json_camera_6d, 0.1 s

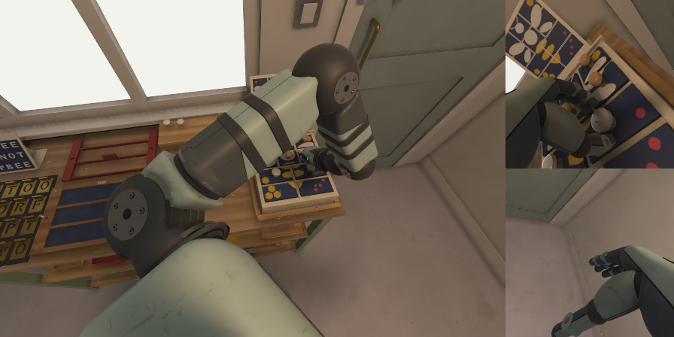R 518 247 266, 0 52 85, 73 -58 36, 81, tips 13 -10 103, 18 89 104, 3 90 105, -11 90 102. L 196 -9 720, 0 52 85, 28 82 -50, 40, tips 12 -13 104, 20 -66 105, 5 -66 105, -8 -34 55. Base. Head 47 58. Camera 715, 0 -52 -85
{"right": {"position": [0.518, 0.247, 0.266], "rotation": [-0.685, -0.620, 0.382, 0.728, -0.584, 0.358], "gripper": 0.081, "thumb": [0.013, -0.010, 0.103], "index": [0.018, 0.089, 0.104], "middle": [0.003, 0.090, 0.105], "ring": [-0.011, 0.090, 0.102]}, "left": {"position": [0.196, -0.009, 0.720], "rotation": [0.961, -0.234, 0.145, 0.275, 0.821, -0.500], "gripper": 0.040, "thumb": [0.012, -0.013, 0.104], "index": [0.020, -0.066, 0.105], "middle": [0.005, -0.066, 0.105], "ring": [-0.008, -0.034, 0.055]}, "base": [0.000, 0.000, 0.000], "head": [0.816, 1.019]}

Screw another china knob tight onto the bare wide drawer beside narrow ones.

{"right": {"position": [0.519, 0.247, 0.266], "rotation": [-0.685, -0.620, 0.382, 0.728, -0.585, 0.358], "gripper": 0.081, "thumb": [0.013, -0.010, 0.103], "index": [0.018, 0.089, 0.104], "middle": [0.003, 0.090, 0.105], "ring": [-0.011, 0.090, 0.102]}, "left": {"position": [0.198, -0.009, 0.721], "rotation": [0.962, -0.232, 0.145, 0.273, 0.822, -0.500], "gripper": 0.030, "thumb": [0.012, -0.019, 0.104], "index": [0.020, -0.059, 0.105], "middle": [0.005, -0.060, 0.105], "ring": [-0.008, -0.034, 0.055]}, "base": [0.000, 0.000, 0.000], "head": [0.814, 1.018]}
